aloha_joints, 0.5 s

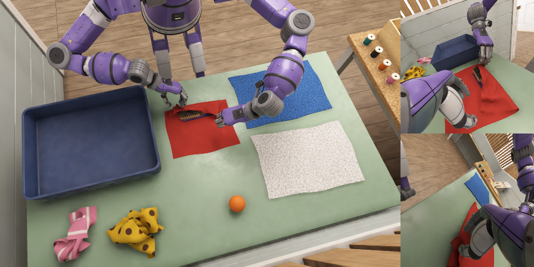R joints 57 61 -54 139 56 -54 -30, 358 -95 48, 35 0 -94, 0 100 0, 31, tips 15 24 124, 21 71 125, 4 71 125, -13 72 122. L joints 108 39 -93 80 123 -67 -55, 491 95 79, -26 0 -97, 0 100 0, 45, tips 15 -17 124, 21 -77 125, 4 -77 125, -13 -78 122. Torso joints 405. Base. Camera 899 -130 1040, -36 10 -93, 25 97 1
[1.890, 0.683, -1.628, 1.403, 2.153, -1.172, -0.963, 0.47, 0.015, -0.017, 0.124, 0.021, -0.077, 0.125, 0.004, -0.077, 0.125, -0.013, -0.078, 0.122, 0.988, 1.066, -0.935, 2.418, 0.984, -0.940, -0.516, 0.33, 0.015, 0.024, 0.124, 0.021, 0.071, 0.125, 0.004, 0.071, 0.125, -0.013, 0.072, 0.122, 0.405, 0.000, 0.000, 0.000]

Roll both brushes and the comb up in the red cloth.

[1.890, 0.683, -1.629, 1.403, 2.152, -1.172, -0.962, 0.47, 0.015, -0.017, 0.124, 0.021, -0.077, 0.125, 0.004, -0.077, 0.125, -0.013, -0.077, 0.122, 0.928, 1.062, -0.957, 2.400, 0.890, -0.885, -0.526, 0.35, 0.015, 0.023, 0.124, 0.021, 0.071, 0.125, 0.004, 0.071, 0.125, -0.013, 0.072, 0.122, 0.405, 0.000, 0.000, 0.000]
